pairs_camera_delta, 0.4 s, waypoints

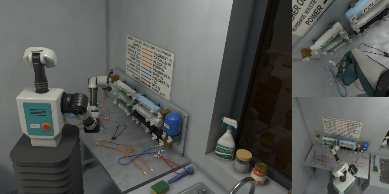R -301 -63 2006, -47 -1 88, 72 57 39, 0, tips 17 37 106, 19 54 108, 6 45 63, -10 43 56, -22 42 51. Base. Camera 1970, 5 -90 -44

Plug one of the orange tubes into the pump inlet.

position x=+34 y=+111 z=-9 rotation rx=-12.9 ry=+13.4 rz=+4.6 thumb thumb_x=+1 thumb_y=+11 thumb_z=-6 index index_x=+2 index_y=-10 index_z=-6 middle middle_x=+0 middle_y=+0 middle_z=+1 ring ring_x=+0 ring_y=+0 ring_z=+0 little little_x=+0 little_y=+0 little_z=+0 | base forward=+0 left=+0 turn_left=+0.0
